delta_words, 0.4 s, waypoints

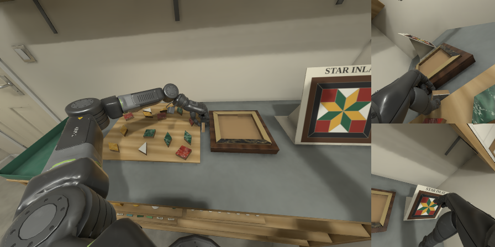R 408 62 279, 0 100 0, 58 0 81, 96, tips 15 -12 123, 21 106 124, 4 106 125, -13 107 122, -28 104 102. L 52 422 470, 24 97 -3, -96 25 11, 11, tips 15 -29 125, 15 -65 126, 6 -44 74, -10 -40 66, -21 -39 60. Base. Head 36 35. Camera 1291, -5 66 75, 100 8 0

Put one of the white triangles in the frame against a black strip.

R right 1 down 1 tipaway 0 L right 1 down 1 near 1 tipleft 1 close 9t500495500i501507500m500500500r500500500l500500499 B500500500
